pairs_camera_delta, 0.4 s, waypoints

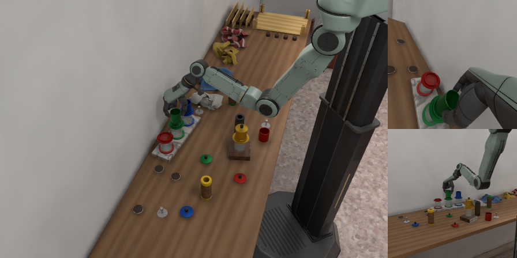R -89 -74 1742, 2 71 70, -98 14 -11, 29, tips 19 23 148, 19 86 150, 8 54 76, -13 51 67. Base. Camera 2180, -3 -71 -70

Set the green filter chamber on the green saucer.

position x=+0 y=+6 z=+6 grip=-15 thumb thumb_x=+1 thumb_y=+21 thumb_z=-4 index index_x=+3 index_y=-20 index_z=-5 middle middle_x=+0 middle_y=+0 middle_z=+0 ring ring_x=+0 ring_y=+0 ring_z=+0 | base forward=+0 left=+0 turn_left=+0.0
